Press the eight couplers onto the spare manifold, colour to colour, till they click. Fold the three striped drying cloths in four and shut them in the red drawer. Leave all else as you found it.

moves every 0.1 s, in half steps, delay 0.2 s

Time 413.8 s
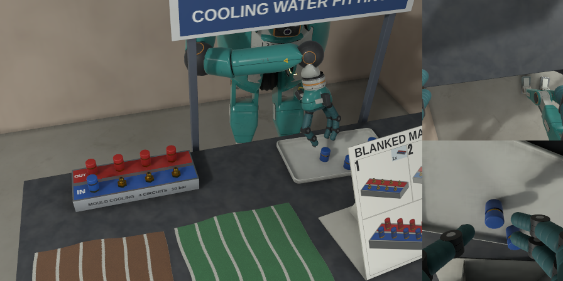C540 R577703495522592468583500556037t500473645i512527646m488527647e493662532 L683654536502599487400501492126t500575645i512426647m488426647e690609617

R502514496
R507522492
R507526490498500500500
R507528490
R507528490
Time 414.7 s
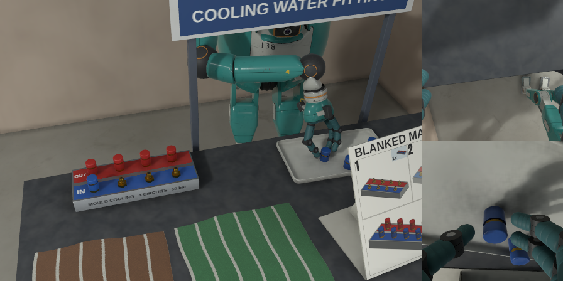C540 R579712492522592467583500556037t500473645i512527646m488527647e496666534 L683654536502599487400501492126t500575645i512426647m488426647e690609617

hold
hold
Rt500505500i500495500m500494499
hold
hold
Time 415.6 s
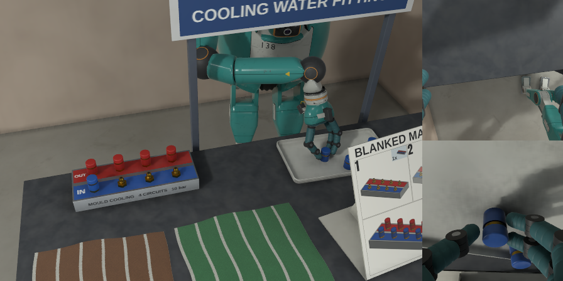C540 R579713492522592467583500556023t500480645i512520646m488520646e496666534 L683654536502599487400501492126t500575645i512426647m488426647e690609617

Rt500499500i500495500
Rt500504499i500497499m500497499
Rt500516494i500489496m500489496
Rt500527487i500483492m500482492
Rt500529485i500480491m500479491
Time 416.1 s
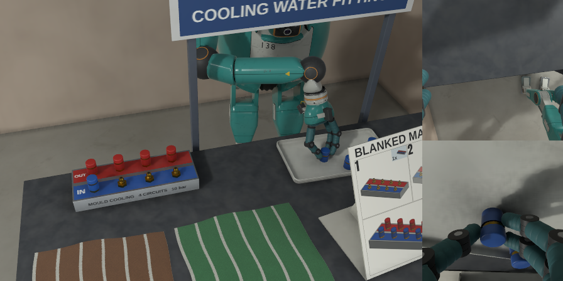C540 R579713492522592467583500556018t500481645i512517646m488517646e496666534 L683654536502599487400501492126t500575645i512426647m488426647e690609617

Ri500478491m500477490
R500490502
R500474506
R491460517502502498500i500478490
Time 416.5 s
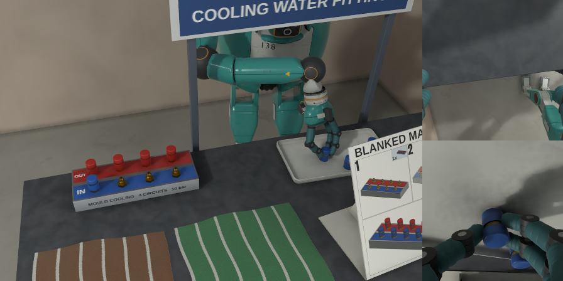C540 R579712492522592467583500556015t500484644i512517646m488517646e496666534 L683654536502599487400501492126t500575645i512426647m488426647e690609617

R478458530
R459466539502506502500
R443480540502510502500
R431492537502512502500
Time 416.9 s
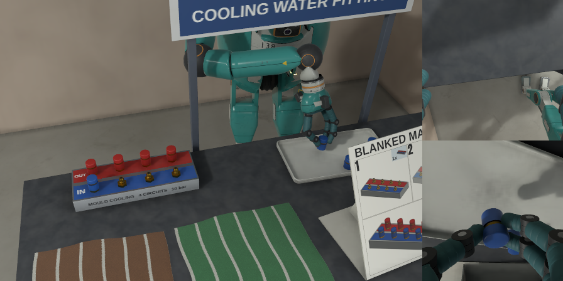C540 R574704498522592468584499554015t500484644i512517646m488516646e490664533 L683654536502599487400501492126t500575645i512426647m488426647e690609617

R425500536502514502500
R421502536504514502500
R421502536504514502500
R423502536504514502500
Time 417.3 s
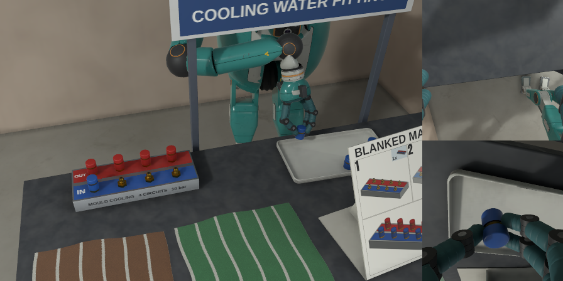C540 R558703506518593467589499546015t500484644i512517646m488516646e476666536 L683654536502599487400501492126t500575645i512426647m488426647e690609617

R423502536502514502500
R423500536504514502500
R421500536504514502500
R421500532506512502500
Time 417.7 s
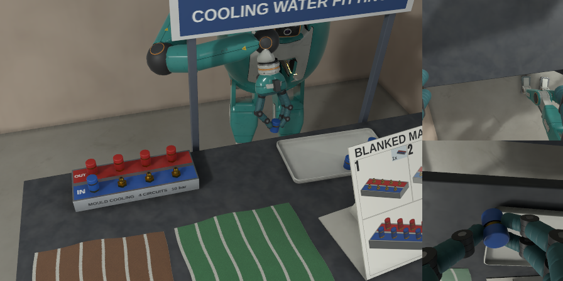C540 R541703514513594467593499536015t500484644i512517646m488516646e462667542 L683654536502599487400501492126t500575645i512426647m488426647e690609617

R421500532510510503500
R419498530512510503500
R420496528512510505500
R420496528512508505500
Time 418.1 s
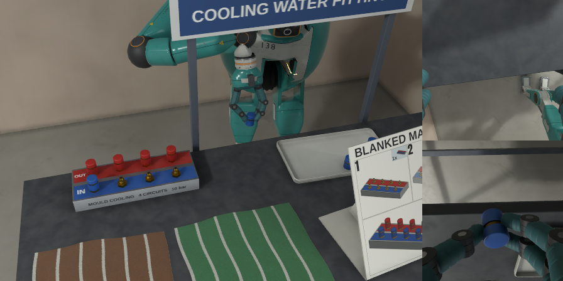C540 R524703521509596472596499528015t500484644i512517646m488516646e447665550 L683654536502599487400501492126t500575645i512426647m488426647e690609617

R422496526514508503500t500525487i500478490m500477489
R420496518512508503500
R419494506506506502500
R418494494
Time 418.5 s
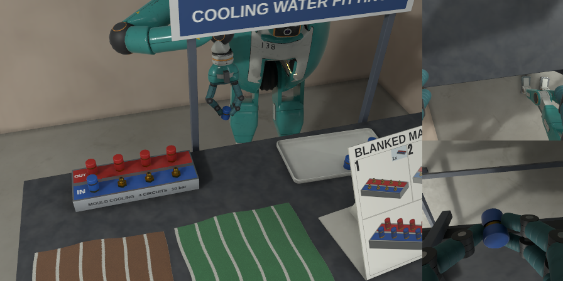C540 R506702527505598480598499522015t500484644i512517646m488516646e433658561 L683654536502599487400501492126t500575645i512426647m488426647e690609617

R417492486502500500500
R417492480
R417492478
R417492478
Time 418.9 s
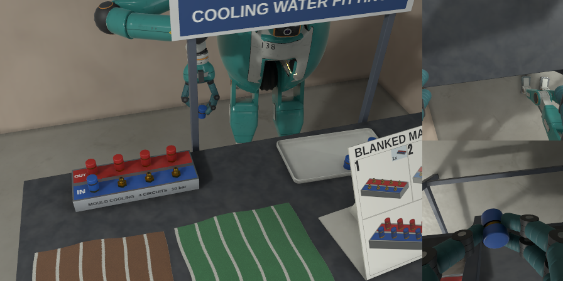C540 R488701524505598482598499521015t500484644i512517646m488516646e422647575 L683654536502599487400501492126t500575645i512426647m488426647e690609617

R417490478
R420488474
R426488466496500500500
R433486455494498500500
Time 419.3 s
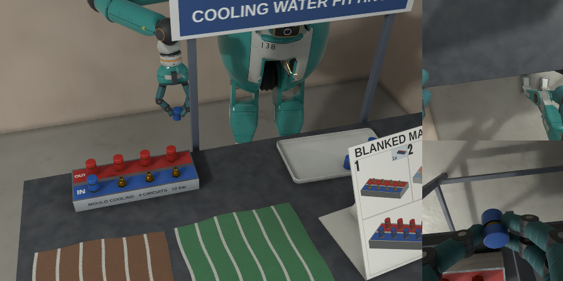C540 R470699519505598481598499521015t500484644i512516646m488516646e417636585 L683654536502599487400501492126t500575645i512426647m488426647e690609617

R438484445492496499500
R442484441492496499500
R447484440490498499500
R454482440492504495500
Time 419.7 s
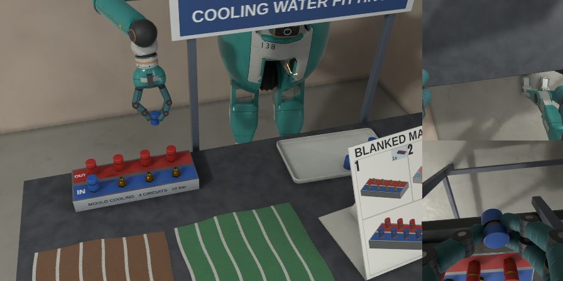C540 R456695508506597477597499523015t500484644i512516646m488516646e417634587 L683654536502599487400501492126t500575645i512426647m488426647e690609617

R462482441495516492500
R468484441499526490500
R472486442499528488500
R479488440499526490500
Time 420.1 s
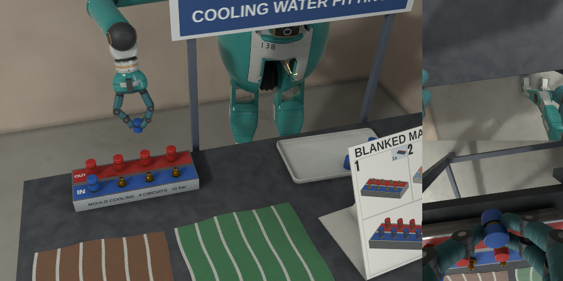C540 R447692495509596473599495513015t500484644i512516646m488516646e419639582 L683654536502599487400501492126t500575645i512426647m488426647e690609617

R485490435498520494500
R490494425498512496500
R494500419
R499502416
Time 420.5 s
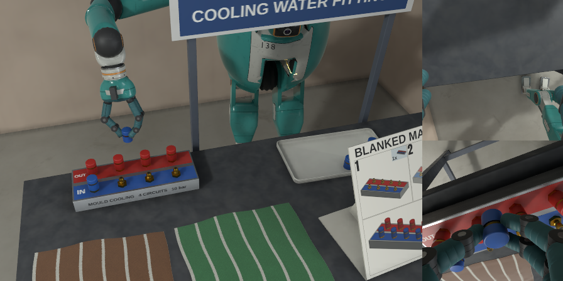C540 R444690480511595471599488498015t500484644i512516646m488516646e424644570 L683654536502599487400501492126t500575645i512426647m488426647e690609617

R501504414
R500508422
R501510440
R499506464
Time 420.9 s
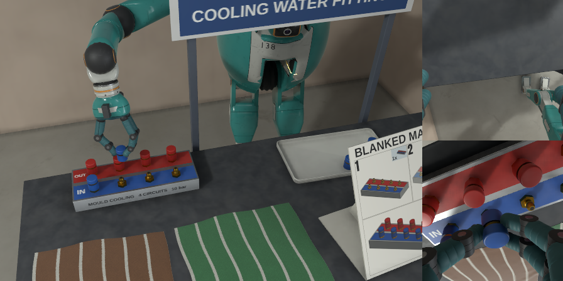C540 R443691462511595471599488498015t500484644i512516646m488516646e437647553 L683654536502599487400501492126t500575645i512426647m488426647e690609617

R499502486
hold
hold
hold
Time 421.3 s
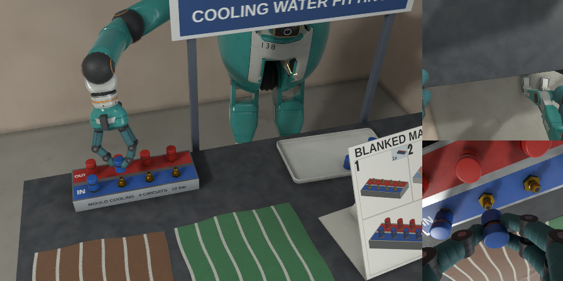C540 R443692458510595470599489498015t500484644i512516646m488516646e441646549 L683654536502599487400501492126t500575645i512426647m488426647e690609617

R500500498
Rt500525488m500476489
R500500500500500498500
hold
hold
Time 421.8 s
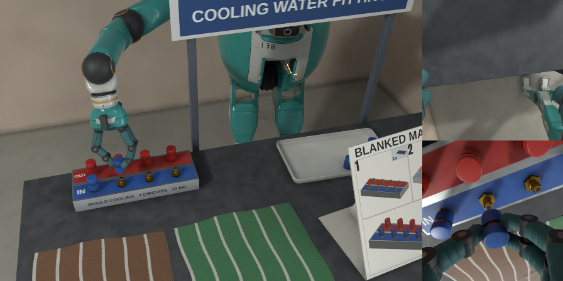C540 R443692458510595470599489498015t500484644i512516646m488516646e441646549 L683654536502599487400501492126t500575645i512426647m488426647e690609617

R500502500
R500506498
R498512498
R498514498502500500500
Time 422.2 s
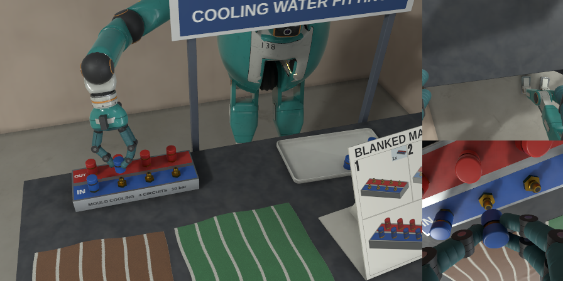C540 R443692458511595470599488498015t500484644i512516646m488516646e442647549 L683654536502599487400501492126t500575645i512426647m488426647e690609617

R498514498
R500514498500498498500
R498514500
R500508500500500500500
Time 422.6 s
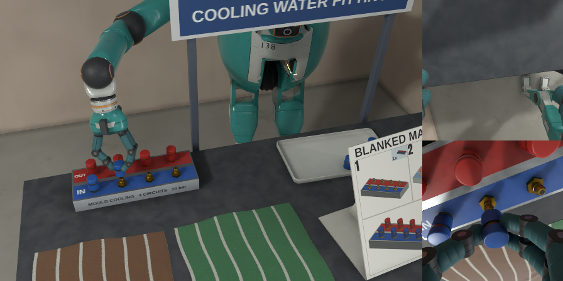C540 R443695457511595471599488498015t500484644i512516646m488516646e443648548 L683654536502599487400501492126t500575645i512426647m488426647e690609617

R500502500
hold
hold
hold
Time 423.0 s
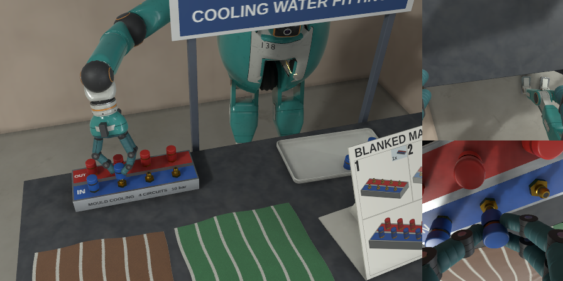C540 R443697457511595471599488498015t500484644i512516646m488516646e443648548 L683654536502599487400501492126t500575645i512426647m488426647e690609617

R500502498
R500506498
R500508498
R500508500
R500508500
R500508500
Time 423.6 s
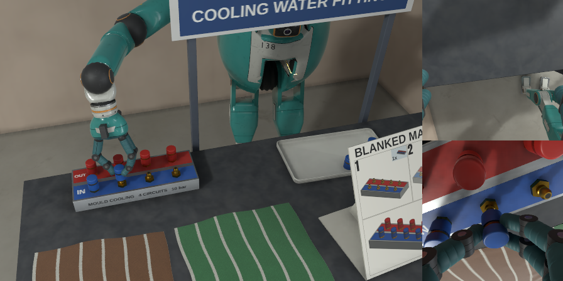C540 R443698457511595471599488498015t500484644i512516646m488516646e443649548 L683654536502599487400501492126t500575645i512426647m488426647e690609617

R500508500
R500508500
R498508500
R498508500
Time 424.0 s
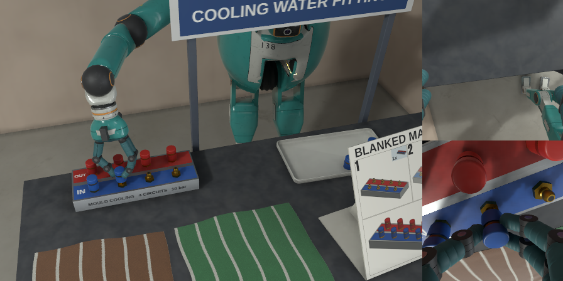C540 R443700457511595471599488498015t500484644i512516646m488516646e444650548 L683654536502599487400501492126t500575645i512426647m488426647e690609617

R500506500
hold
hold
hold
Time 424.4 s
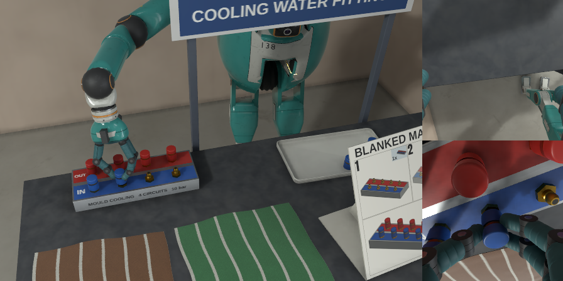C540 R443701457511595471599488498015t500484644i512516646m488516646e444650548 L683654536502599487400501492126t500575645i512426647m488426647e690609617

R500502500t500524488m500475488
R500508500
R500512500
R500514500
R500518500
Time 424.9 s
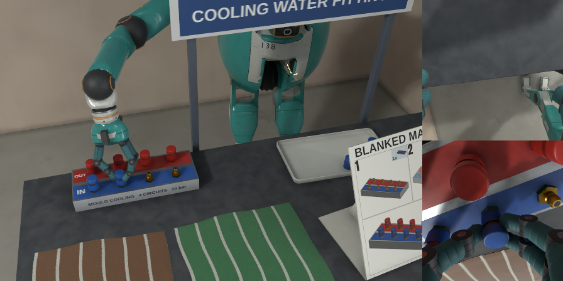C540 R443702457511595471599488498015t500484644i512515645m488516646e444651548 L683654536502599487400501492126t500575645i512426647m488426647e690609617

R500520500
R500522500
R500524500
R500526500t500526487i500480492m500478491
hold
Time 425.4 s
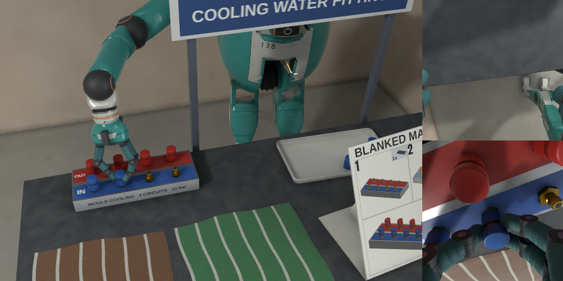C540 R443703457511595470599488499014t500485644i512516645m488516646e444651548 L683654537502599487400501492126t500575645i512426647m488426647e690609617

hold
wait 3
R500508498502500500500
R500510498
R500508498
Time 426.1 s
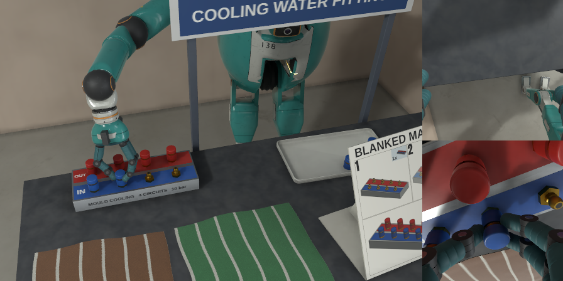C540 R443702457511595470599488499014t500485644i512516646m488517646e443651548 L683654537502599487400501492126t500575645i512426647m488426647e690609617

R500502498
R500500498
R500498498
hold
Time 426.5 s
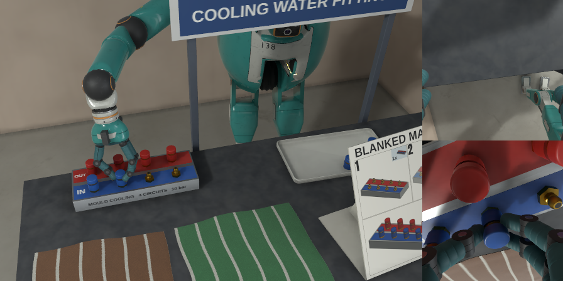C540 R443702457511595471599488499014t500485644i512516646m488517646e443651548 L683653536502599487400501492126t500575645i512426647m488426647e690609617

R500498498
hold
hold
hold
hold
hold
R500496498
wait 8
R500500500
hold
hold
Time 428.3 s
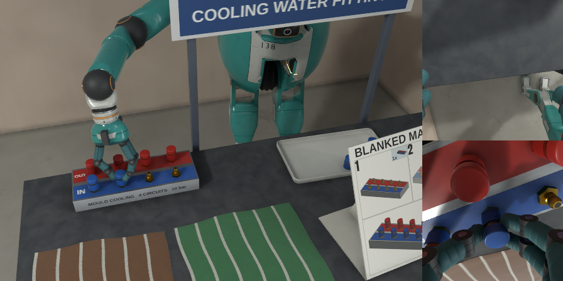C540 R443702457511595471599488499014t500485644i512516646m488517646e443651548 L683653536502599487400501492126t500575645i512426647m488426647e690609617

hold
Rt500516493i500487496m500486495
Rt500503499i500498499m500497499
Rt500499500i500501500m500501500
Rt500498500i500502500m500502500
Rt500497500i500503500m500503500
Rt500494500i500506500m500506500
Rt500490500i500509500m500508499
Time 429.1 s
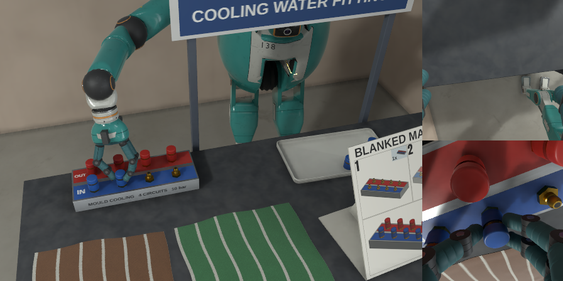C540 R443702457511595471599488499020t500482645i512519646m488520647e443651548 L683654536502599487400501492126t500575645i512426647m488426647e690609617

Rt500493500m500506499
Rt500496501i500504500m500503500
hold
hold
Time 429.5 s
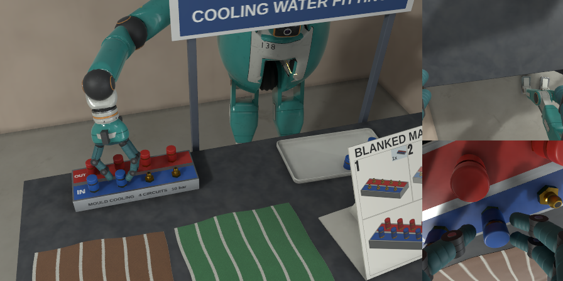C540 R443702457511595471599488499037t500473646i512527646m488527647e443651548 L683654536502599487400501492126t500575645i512426647m488426647e690609617

Rt500499500
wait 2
R500480500
R500460504
R499446516
R500452532
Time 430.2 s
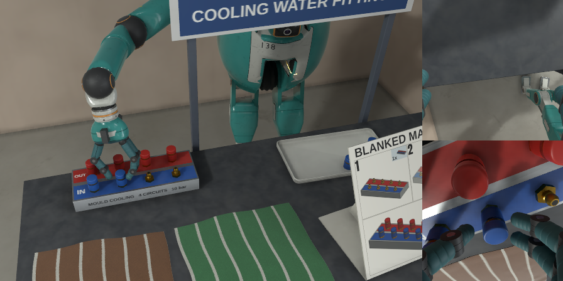C540 R442698457511595470599488498037t500472645i512527646m488527647e442649549 L683654536502599487400501492126t500575645i512426647m488426647e690609617

R498466552
R499484568
R500496580
R503502585
